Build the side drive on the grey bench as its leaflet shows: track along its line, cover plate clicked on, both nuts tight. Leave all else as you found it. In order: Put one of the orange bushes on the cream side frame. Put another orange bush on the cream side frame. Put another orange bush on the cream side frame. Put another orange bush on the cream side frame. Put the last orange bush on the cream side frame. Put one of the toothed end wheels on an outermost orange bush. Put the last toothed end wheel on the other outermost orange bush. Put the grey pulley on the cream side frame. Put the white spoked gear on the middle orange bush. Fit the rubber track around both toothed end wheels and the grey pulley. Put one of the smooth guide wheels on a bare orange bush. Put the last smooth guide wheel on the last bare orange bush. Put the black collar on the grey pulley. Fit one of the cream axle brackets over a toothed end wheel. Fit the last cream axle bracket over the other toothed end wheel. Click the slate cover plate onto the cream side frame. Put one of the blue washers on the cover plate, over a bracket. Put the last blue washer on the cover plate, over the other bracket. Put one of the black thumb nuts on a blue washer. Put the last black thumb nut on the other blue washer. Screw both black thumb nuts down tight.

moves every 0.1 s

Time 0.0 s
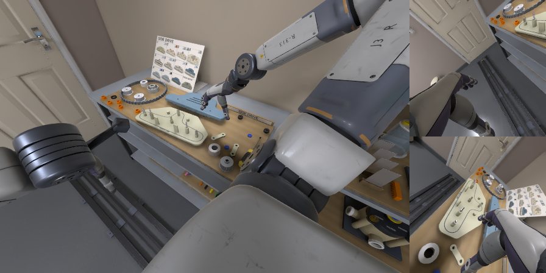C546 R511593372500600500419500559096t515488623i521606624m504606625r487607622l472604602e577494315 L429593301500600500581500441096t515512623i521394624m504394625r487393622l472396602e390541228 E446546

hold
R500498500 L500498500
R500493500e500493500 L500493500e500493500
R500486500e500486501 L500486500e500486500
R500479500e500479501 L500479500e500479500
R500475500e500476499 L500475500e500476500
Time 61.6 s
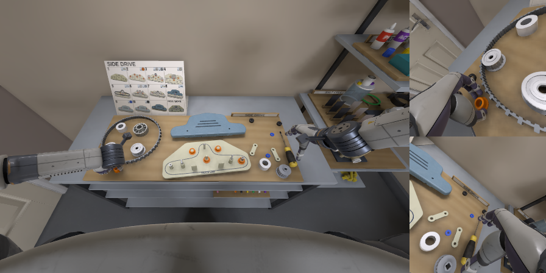C555 R591630331500600500500500600096t515488623i521606624m504606625r487607622l472604602e619510277 L399663321500600501596500473028t515474624i523432625m506432625r490460566l478461560e368570271 E500554

Lt500496500i500504500m500505500
Lt500496500i500504500m500505500
Lt500501500i500504500m500501500
Lt500501500i500504500
Li500505500m500499499
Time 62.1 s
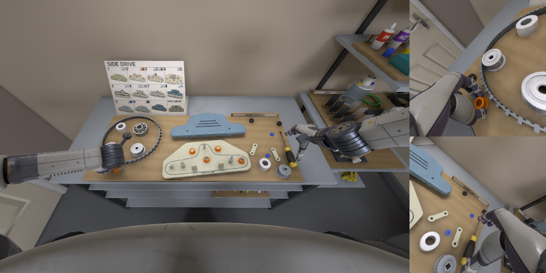C555 R591630331500600500500500600096t515488623i521606624m504606625r487607622l472604602e619510277 L399663321500600501596500473022t515473625i524437625m506436626r490460566l478461560e368570271 E500554

Lt500498500i500501500m500501500
Lt501491498i500501499m500504499r500500499l501499499
Lt501487497i499503499m500505499r500500497l501500497
Lt501490498
Lt500490497i499505498m500505498r500500497l501500497
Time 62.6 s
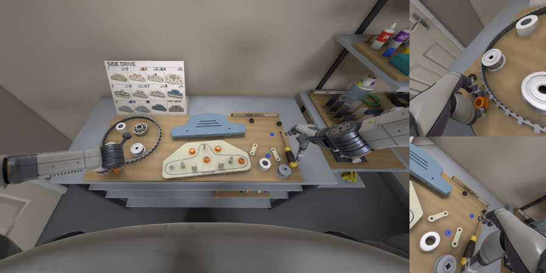C555 R591630331500600500500500600096t515488623i521606624m504606625r487607622l472604602e619510277 L399663321500600501596500473019t515471624i524437625m506436625r490460564l479461558e368570271 E500554

Lt501489497i499506498m500506498r500500497l501499497
Lr500500497
Lt501489497r500500497l500500498
Lr500500497l500500498
L501495500
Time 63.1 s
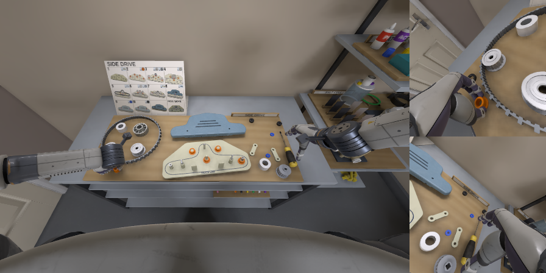C555 R591630331500600500500500600096t515488623i521606624m504606625r487607622l472604602e619510277 L399663321500600501596500473019t515471624i524438625m507437625r490460559l479460554e368570271 E500554

L502486501500501500500
L507478501500505500500r500499498l500499498
L516477501500512500500
L524481501500517500500e499492502
L527487501500519500500r499498499l500499499
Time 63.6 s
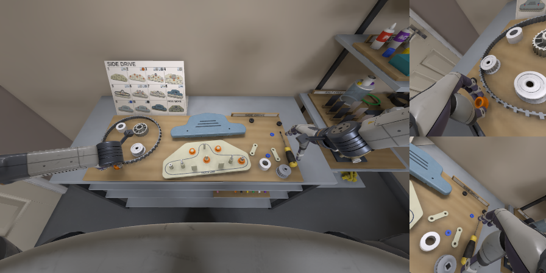C555 R591630331500600500500500600096t515488623i521606624m504606625r487607622l472604602e619510277 L404654321500600501592500460019t515471624i524438625m507437625r490460557l479459551e367567270 E500554

L528490501500520500500
L528492500500520500500
L528492500500520500500
L529492500500520500500
L529492501500520500500
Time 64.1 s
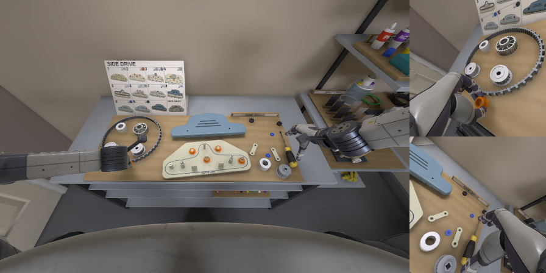C555 R591630331500600500500500600096t515488623i521606624m504606625r487607622l472604602e619510277 L418649321500600501573501431019t515471624i524438625m507437625r490458556l478459551e368567272 E500554

L529492501500520499500
L527492501500520499500
L528492501500520500500e503497508
L527492501500520500500e504496509
L528492501500520500500e504495510
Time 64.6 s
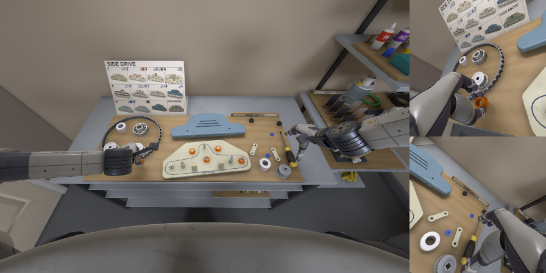C555 R591630331500600500500500600096t515488623i521606624m504606625r487607622l472604602e619510277 L433645322500600500544500410019t515471624i524438625m507437625r490458556l478459551e370566276 E500554

L528492501500519500500
L528492500500520500500
L528492500500520499500
L528492501500520499500
L528492501500520499500
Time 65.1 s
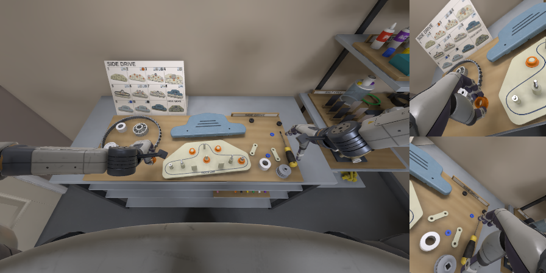C555 R591630331500600500500500600096t515488623i521606624m504606625r487607622l472604602e619510277 L446641322500600500512500401019t515471624i524438625m507437625r490458556l478459551e372565280 E500554

L529491501500520500500
L527492501500519500500
L526493501500518500500e508493514
L521494501500515499500
L516495500500511499500
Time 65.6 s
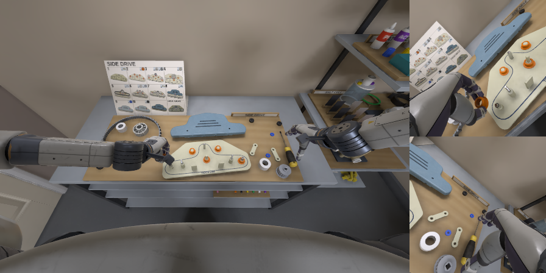C555 R591630331500600500500500600096t515488623i521606624m504606625r487607622l472604602e619510277 L460637323500600500479500402019t515471624i524438625m507437625r490458556l478459551e376562286 E500554

L509497500500507500500t500489497m499507497r500499499
hold
L501500500
hold
hold
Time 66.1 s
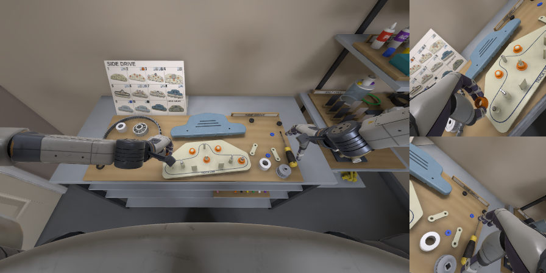C555 R591630331500600500500500600096t515488623i521606624m504606625r487607622l472604602e619510277 L462637323500600500473500404019t515471624i524438625m506437625r490457556l478459550e377562287 E500554

L501508497
L503517494500500499500
L503522493
L502521494501500500500
L501517497501500500500
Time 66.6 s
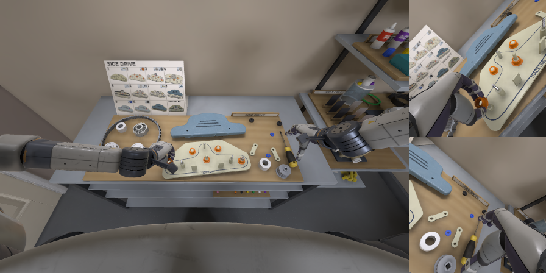C555 R591630331500600500500500600096t515488623i521606624m504606625r487607622l472604602e619510277 L463645320501600501473501404019t515471624i524438625m506437625r490457556l478459550e378567287 E500554

L500514498
L500512500
L500513500e502504502
L500513500
L500512500
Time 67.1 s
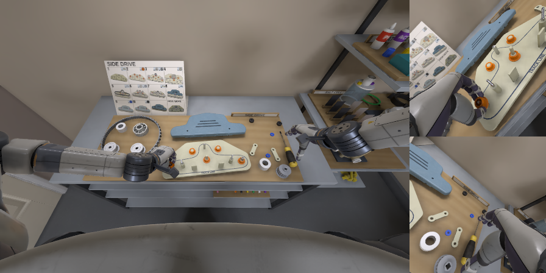C555 R591630331500600500500500600096t515488623i521606624m504606625r487607622l472604602e619510277 L463652320501600501473501404019t515471624i523438625m506437625r490457556l478459550e379571288 E500554

L500512500
L500512500
L500512500
L500510500
L500506500
